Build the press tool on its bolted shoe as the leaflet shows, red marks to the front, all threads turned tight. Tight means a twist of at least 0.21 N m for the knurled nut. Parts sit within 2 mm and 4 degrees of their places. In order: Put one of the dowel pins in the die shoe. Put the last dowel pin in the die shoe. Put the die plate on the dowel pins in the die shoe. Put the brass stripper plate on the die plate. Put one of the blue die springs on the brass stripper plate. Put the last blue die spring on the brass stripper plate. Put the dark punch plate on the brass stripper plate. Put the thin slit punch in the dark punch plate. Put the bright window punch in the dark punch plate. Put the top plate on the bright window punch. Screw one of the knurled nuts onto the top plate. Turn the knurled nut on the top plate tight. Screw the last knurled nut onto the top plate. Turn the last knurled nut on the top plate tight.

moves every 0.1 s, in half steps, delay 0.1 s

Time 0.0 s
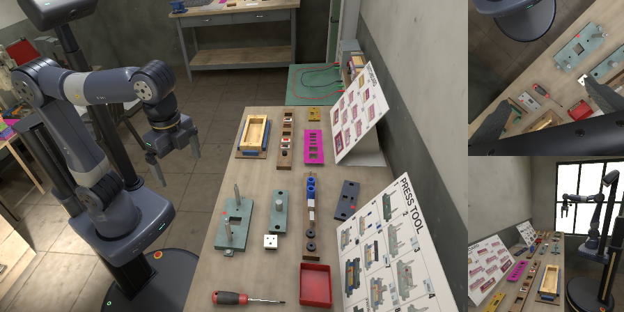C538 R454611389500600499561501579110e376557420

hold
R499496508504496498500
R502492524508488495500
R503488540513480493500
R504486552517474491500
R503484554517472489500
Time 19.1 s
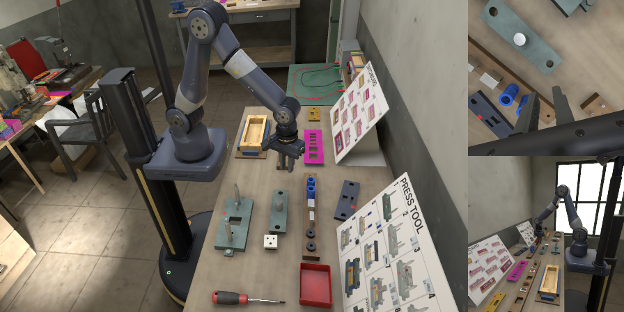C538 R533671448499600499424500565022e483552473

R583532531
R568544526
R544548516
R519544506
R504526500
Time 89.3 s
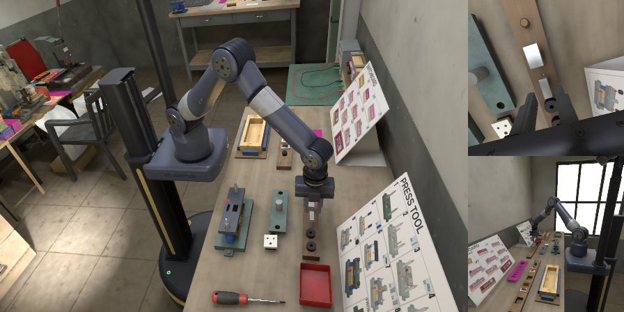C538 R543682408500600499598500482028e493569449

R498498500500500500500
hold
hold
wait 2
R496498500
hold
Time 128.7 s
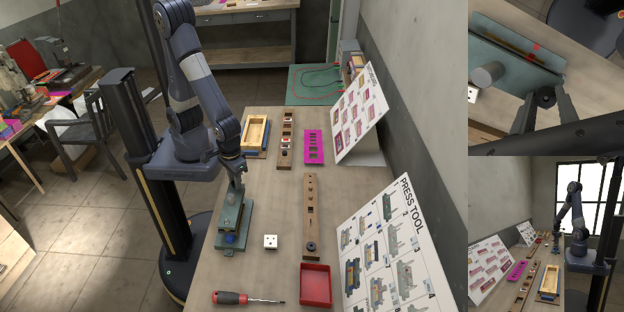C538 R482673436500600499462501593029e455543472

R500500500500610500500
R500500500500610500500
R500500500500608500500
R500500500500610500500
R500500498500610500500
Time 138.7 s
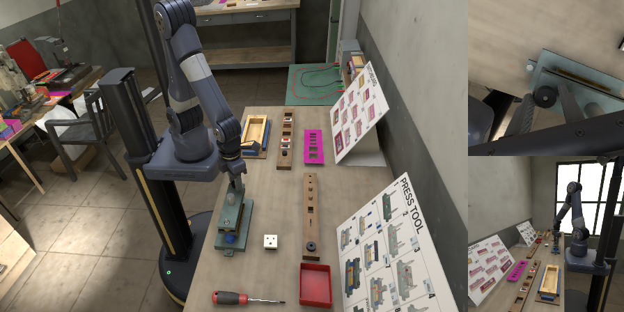C538 R482673436500600499564500423038e455543471

R498498500500390500500
R500498500500388500500
R500500500500388500500
R500500500500390502500
R500500500500390502500
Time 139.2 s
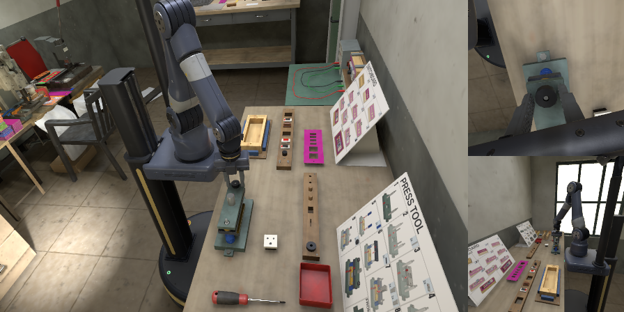C538 R482673436499600499599501517038e455543471

R500500500500390500500
R500500498500390500500
R500500500500390500500
R500500500500388500500
R498500500500390500500
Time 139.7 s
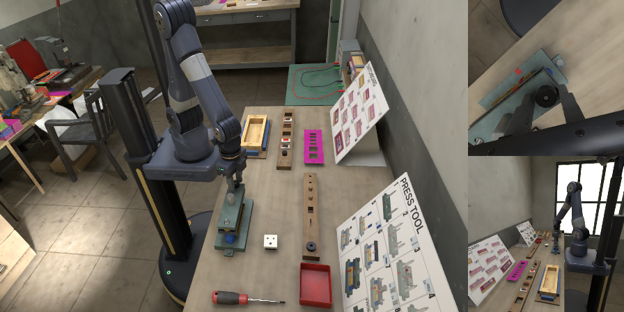C538 R482673436500600499534501594038e455543471

R498498500500392502500
R500498500500390502500
R500500500500390500500
R500500500500388500500
R500500500500390500500
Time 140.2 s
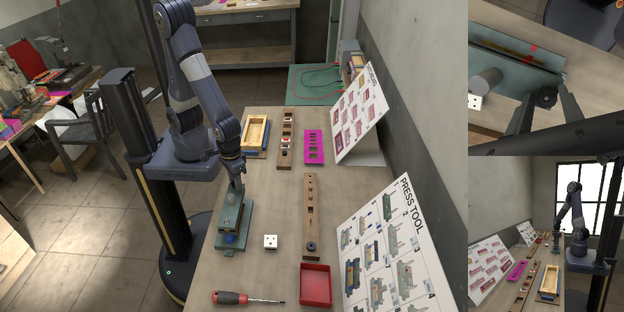C538 R482673436500600499437501578038e455543471

R500500500500388500500
R500500500500390500500
R500500500500390502500
R500500500500388502500
R500500500500398500500
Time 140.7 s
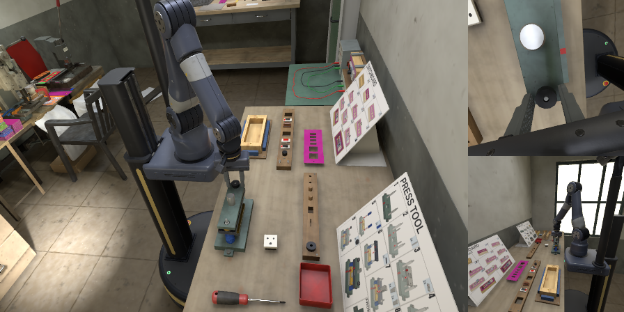C538 R482673436500600499401499485038e455543471

R498498500500434500500
hold
R500500500
hold
R500500500500500500462
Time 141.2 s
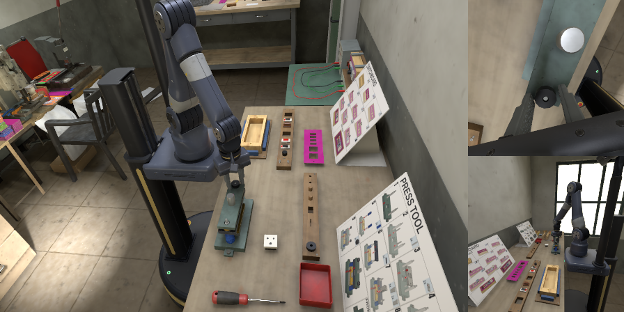C538 R482673436500600499410499457038e455543471

hold
hold
hold
R500500500500508500500
R500500500500546500500
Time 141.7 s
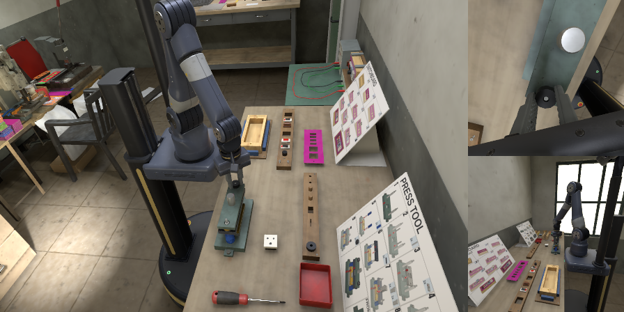C538 R482673436500600499409499459027e455543471

R500500500500588498500
R500500500500608498500
R500500500500608500500
R500500500500612500500
R500500500498612498500
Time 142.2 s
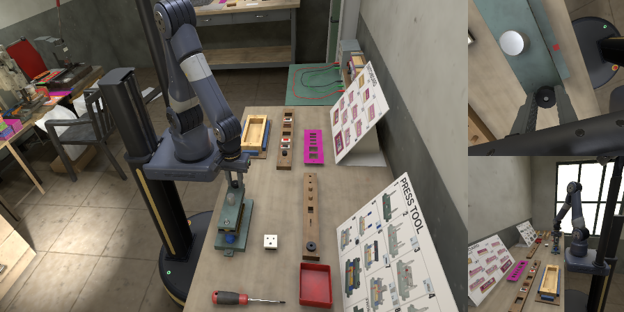C538 R482673436500600499413500550027e455543471

R500500500498612498500
R500500500498612500500
R500500500498612500500
R500500500498610498500
R500500498498610498500
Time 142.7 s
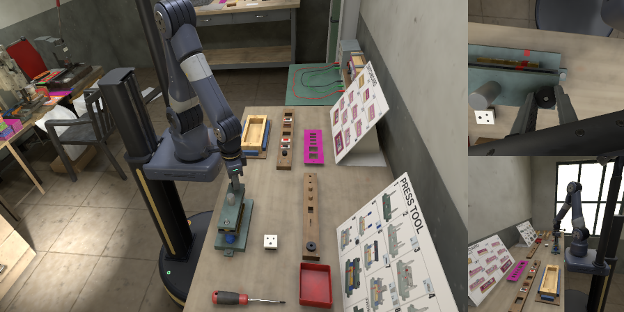C538 R482673436499600499501501600027e456543471

R500500498498608500500
R500500498498612500500
R500500498498610500500
R500500498498612500500
R500500498498610500500
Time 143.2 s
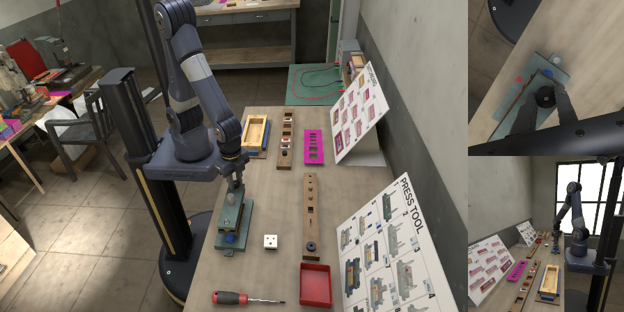C538 R482673436499600500587501550027e456543471

R500500498498610500500
R500500498498610500500
R500500498498610500500
R500500498498610502500
R500500498498608502500
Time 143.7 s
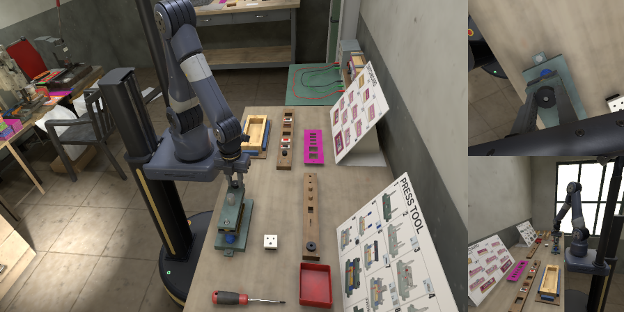C538 R482673436500600500587500451027e456543471

R500500498498612502500
R500500498498612500500
R500500498498610500500
R500500498498610500500
R500500498498610500500
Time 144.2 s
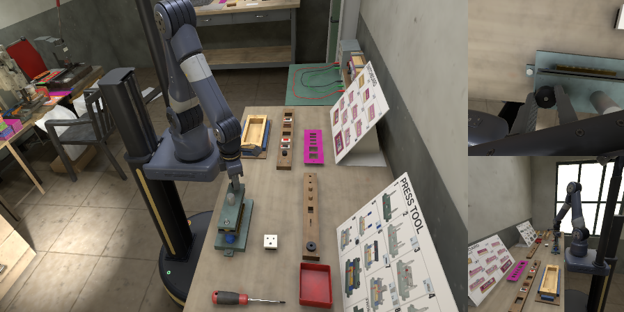C538 R482673436500600500501500400027e456543470

R500500498498610500500
R500500500498602500510
R500500500498564500500
R498500500498522502500
hold
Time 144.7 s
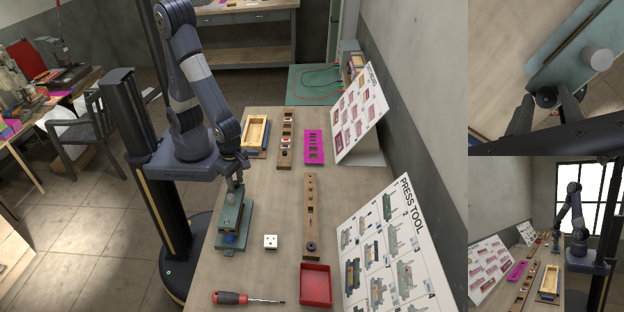C538 R482673436500600499436499423037e456543471

R500500500500492500500
R500500500500452500500
R500500500502412500500
R500498500502394500500
R500498500500392500500
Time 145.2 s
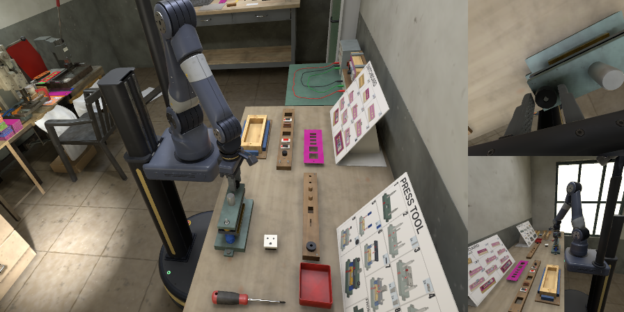C538 R482673436500600500486500401037e456543471

R498500500500390500500
R498500500500390500500
R500500500500388500500
R500500500500390500500
R500500500502388502500
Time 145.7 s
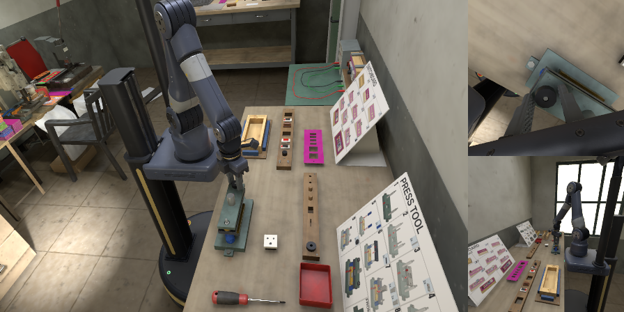C538 R482673436499600499579500439037e456543471

R500500500502392502500
R500500500500392500500
R498500500500392500500
R498498500500390500500
R500500500502390500500
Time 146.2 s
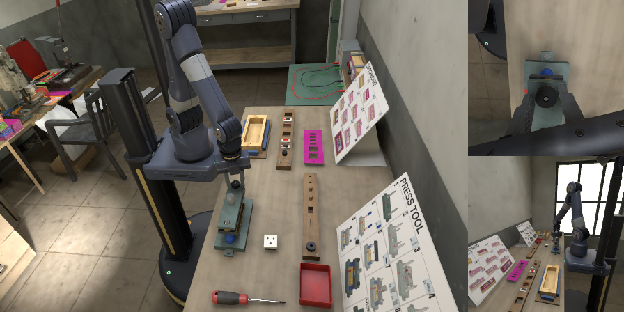C538 R482673436499600499593501537037e456543471

R500500500502390500500
R500500498500388500500
R500498500500388500500
R500500500500390502500
R500500500500390500500
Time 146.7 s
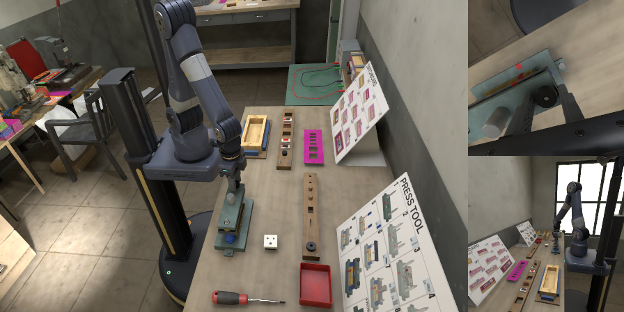C538 R482673436499600499515501599037e456543471

R500500500500390500500
R498500500500390500500
R500500500500390500500
R500500500500390500500
R500498500500390500500
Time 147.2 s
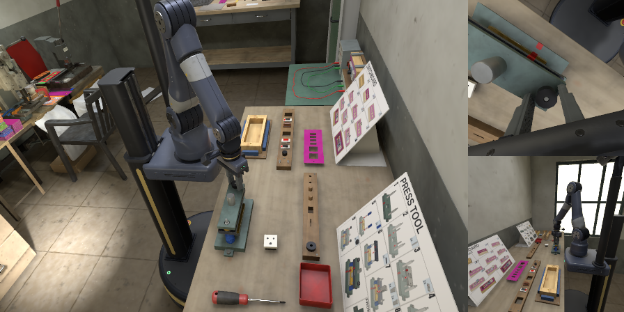C538 R482673436500600499422501563037e455543471

R500498500500390502500
R500500500500388502500
R500500500500388500500
R498500500502398500500
R498500500500436500500
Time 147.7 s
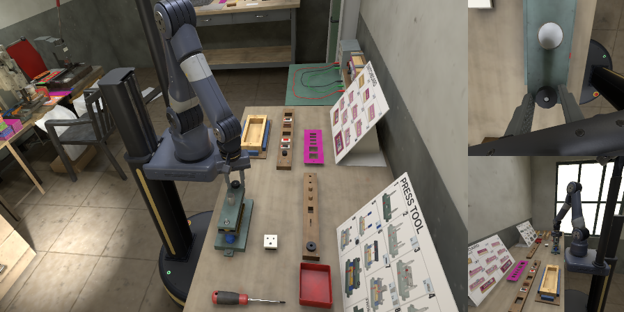C538 R482673436500600499406500466037e456543471

R500500500500476500500
hold
hold
R500500500500500500463
hold
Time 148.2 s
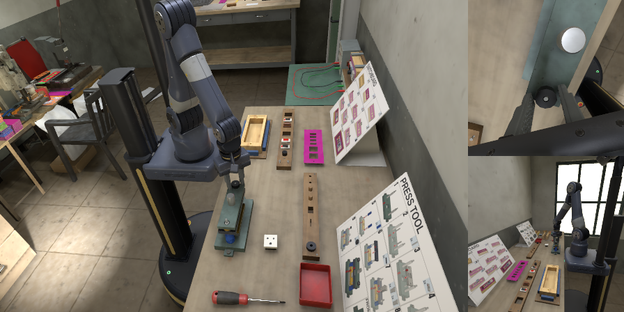C538 R482673436500600499410499456033e456543471

hold
hold
R500500500500508500500
R500500500500548500500
R500500500500588500500
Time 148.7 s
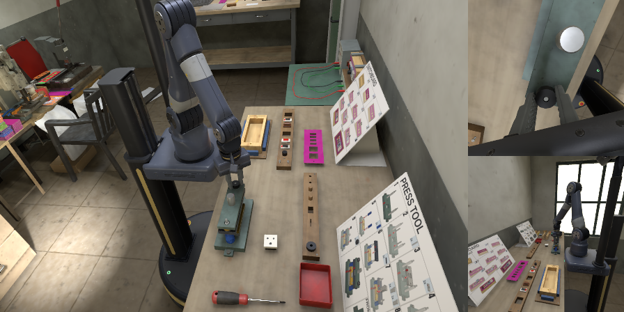C538 R482673436500600499404500471029e456543471

R500500500500606500500
R500500500500610500500
R500500500500612500500
R500500500498612500500
R500500500498608500500
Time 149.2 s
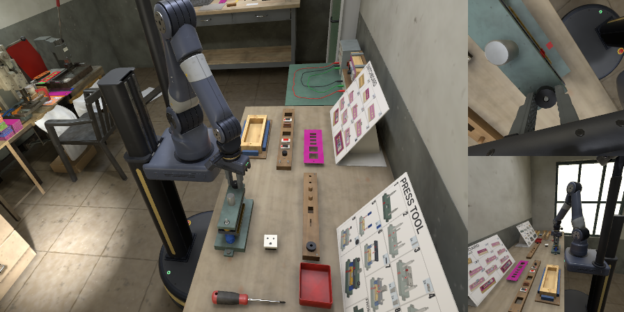C538 R482673436500600499425500567029e456543471

R500500500500610500500
R500500500500610498500
R500500500500610500500
R500500500500612500500
R500500500500608500500
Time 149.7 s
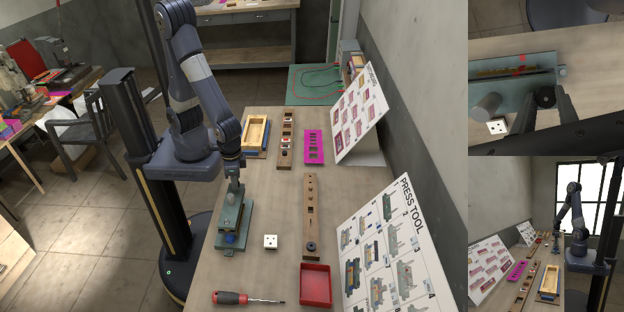C538 R482674436499600499520501598029e456543471

R500500500500610500500
R500500500500610500500
R500500500500612500500
R500500498498610500500
R500500498498610500500
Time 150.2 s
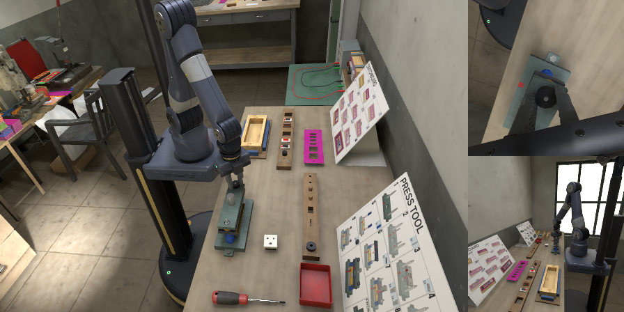C538 R482674436499600500595501531029e456543470

R500500500498610500500
R500500500500610500500
R500500500500612500500
R500500500500610500500
R500500500498610500500
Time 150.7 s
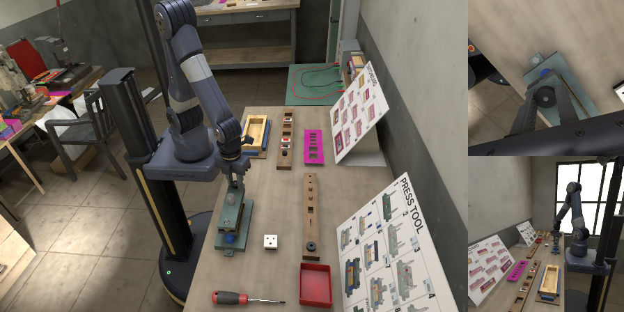C538 R482674436500600500575500433028e456543470

R500500500498610500500
R500500500500610500500
R500500500500610498500
R500500500498612500500
R500500500498612500500
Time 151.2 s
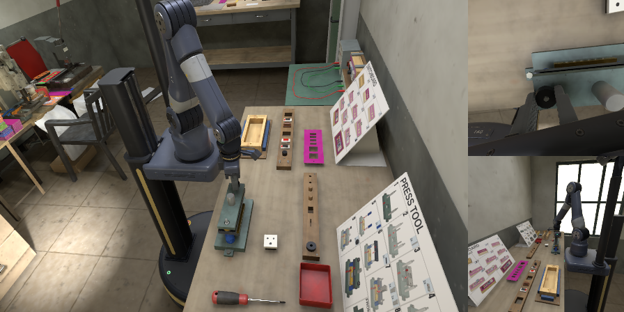C538 R482674436500600500481500402027e456543470

R500500500500604500510
R500500500500564500500
hold
hold
R500498500498492500500
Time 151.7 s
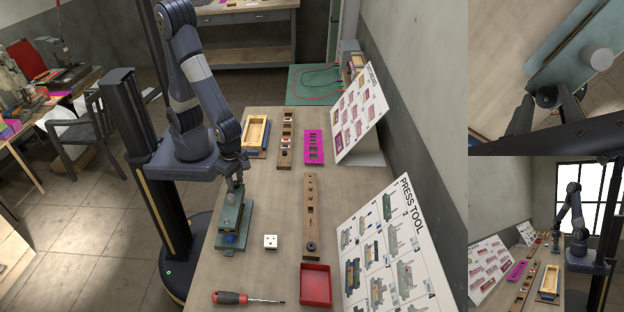C538 R482674436500600500436500423037e456543470

R500498500500454500500
R498500500500412500500
R498500498500394500500
R500500500500390500500
R500500500500390500500
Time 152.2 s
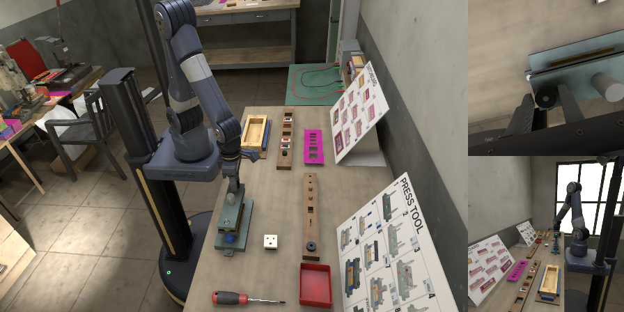C538 R482674436500600499506499400037e456543471

R500500500502390500500
R500500500502390500500
R500500500500388500500
R498500500500390500500
R498498500500390500500
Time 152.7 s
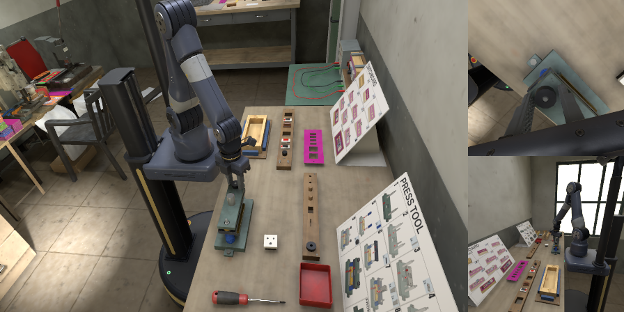C538 R482674436500600499589500455037e456543470

R500498500500388500500
R500500500500390500500
R500500500500390500500
R500500500500390500500
R500500500500390500500
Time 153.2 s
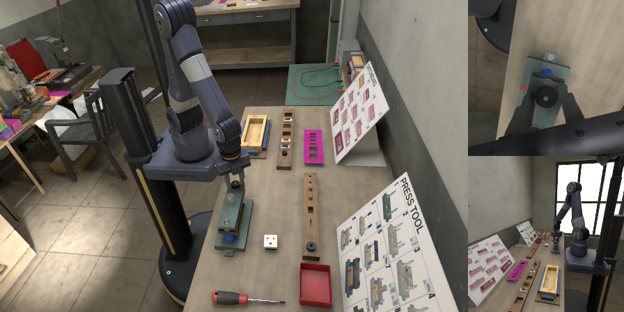C538 R482674436500600499584501555037e456543471

R500500500500390502500
R498500500500390502500
R500500500500396500500
R500500500500436500500
hold
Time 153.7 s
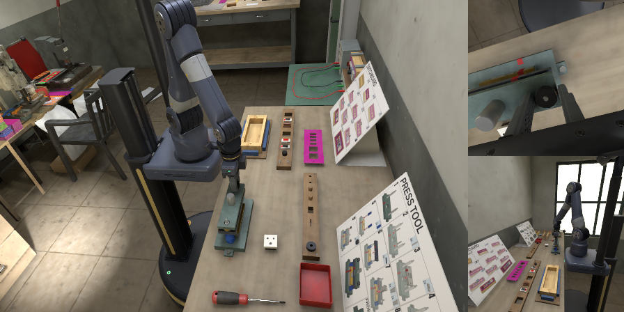C538 R482674436500600499509501600037e456543471

hold
hold
R498498500500500500463
hold
hold
hold
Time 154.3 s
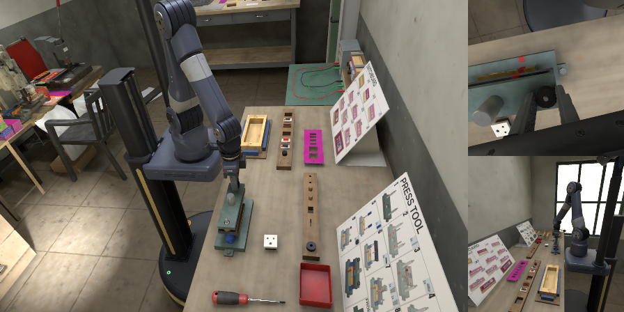C538 R482674436500600499507501600029e456543471

hold
hold
R500500500500524500500
R500500500500566500500
R500500500500594500500
R500500500500604498500
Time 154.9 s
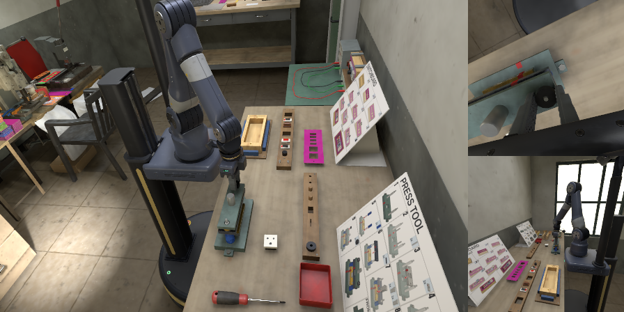C538 R482674436499600499548501588029e456543471

R500500500500604498500
R500500500500604498500
R500500498500604500500
R500500498500604500500
R500500498500606498500
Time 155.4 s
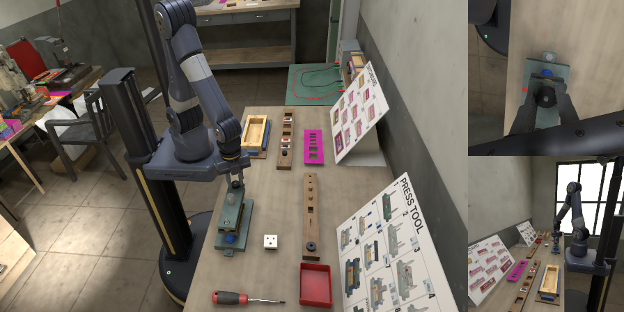C538 R482674436500600499600501509029e456543471

R500500498498606498500
R498500498498590500500
R498500498500570500500
R498500498500558500500
R498500498498554500500
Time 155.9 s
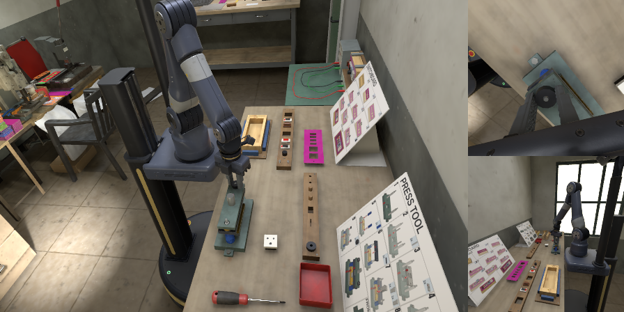C538 R482674436500600499577500437029e456543471

R498500498498552500500
R498500498498550500500
R498500498498552500500
R498500498498552500500
R498500498498552500500
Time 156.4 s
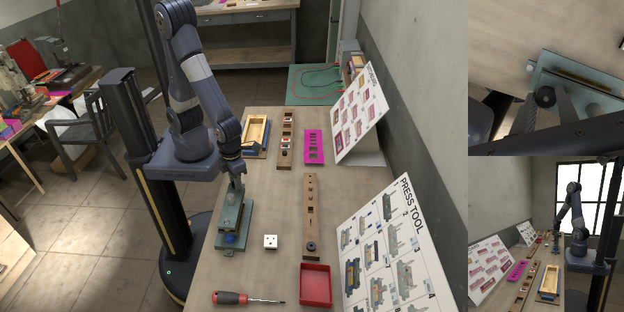C538 R482674436499600499538499407029e456543471

R498500498498552500500
R498500500500546498500
R500500500500532498500
R500500500500522500500
R500500500500516500500
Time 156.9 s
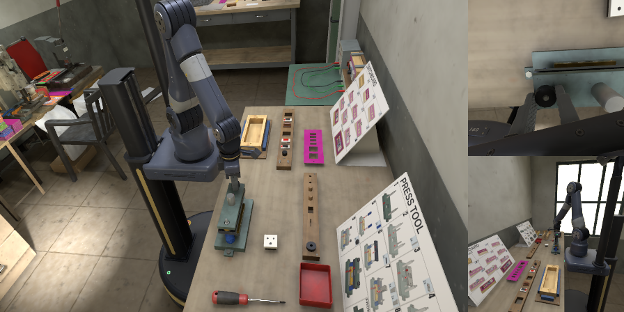C538 R482674436500600499503499400029e456543471

R500500500500516500500
R500500500500518500500
R500500500500526500500
R500500500500538500500
R500500500500548500500
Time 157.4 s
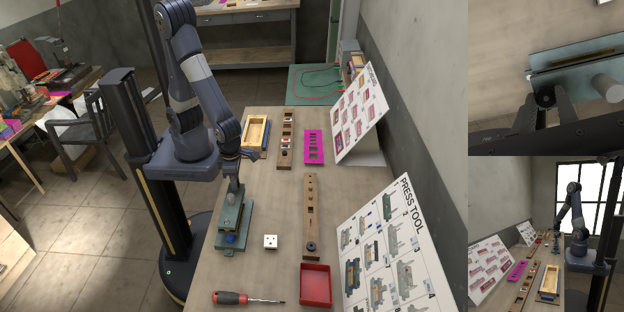C538 R482674436500600499479499402027e456543471

R500500500498552500500
R500500500498554500500
R500500500500488500500
hold
hold
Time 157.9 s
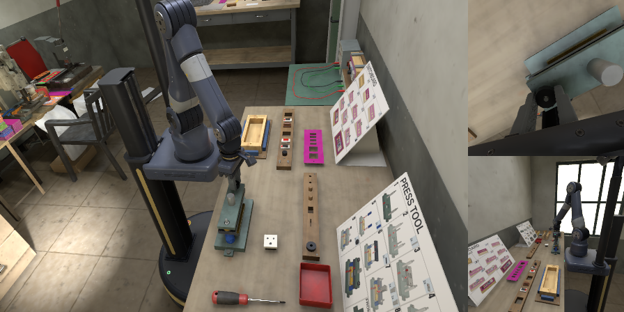C538 R482674436500600499465499406027e456543471

hold
hold
R500500500500508500500
R500500500500518500500
R500500500500516500500
hold
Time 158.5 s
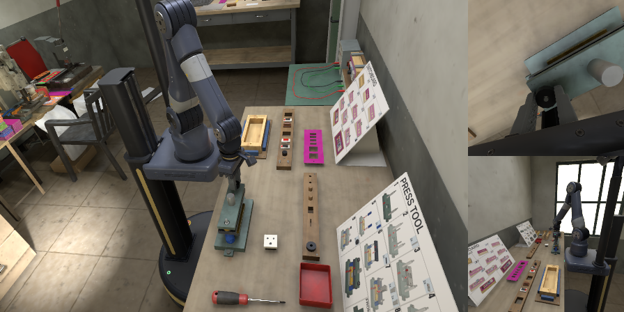C538 R482674436499600499459499409027e456543471

hold
R500500500500504500512
hold
hold
hold
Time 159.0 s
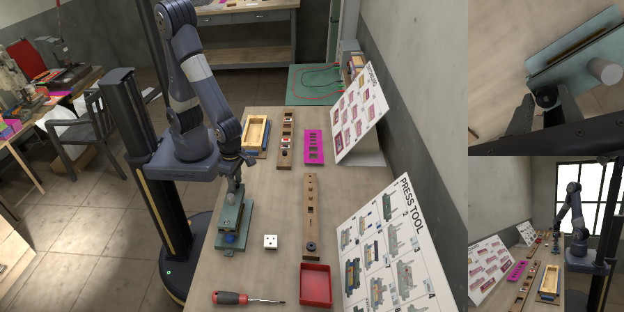C538 R482674436499600499457499410039e456543471

hold
hold
R500472500
R504446496500498500500
R519442482500486500500
R535450467500472500504
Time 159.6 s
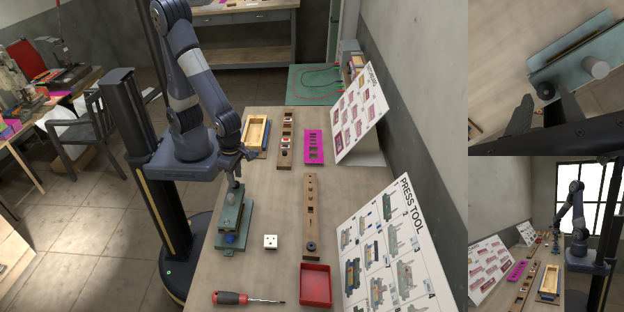C538 R484665434500600499461498408039e451541477

R546474456502448500500
R550498452502428500500
R554516449500416500500
R552522453500416500500
R554526451500414500500
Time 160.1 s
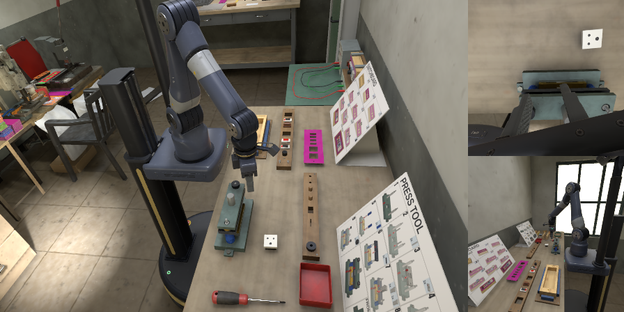C538 R497664421499600499525500403043e460545467

R552528449500416500500
R552530451500416498500
R550528454500416498500
R550528452500416500500
R550528452500418500500
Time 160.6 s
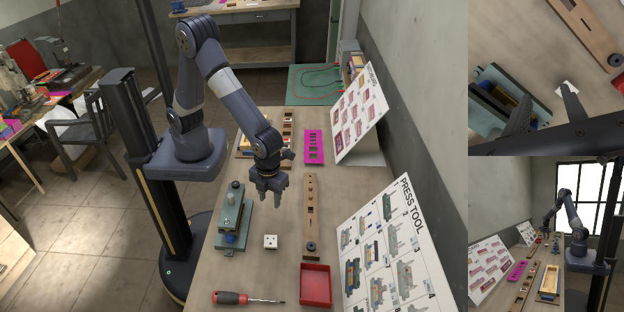C538 R512672408499600499587501451043e473554453

R552528451500416498500
R552528453500416498500
R552530453500416500500
R552530451500418498500
R552528451500424498500
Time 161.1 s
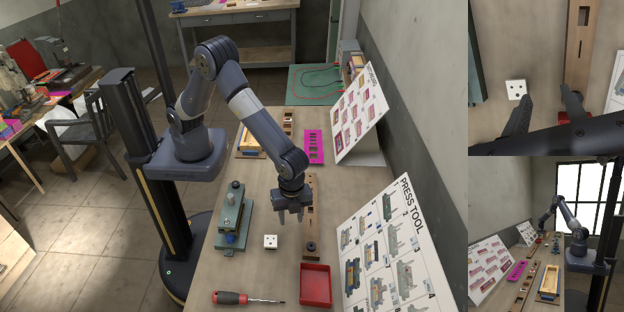C538 R526680394499600500596501528043e484567442

R548526454498436498500
R545524458498462500500
R535520465
R521510482
R506502496500500498500
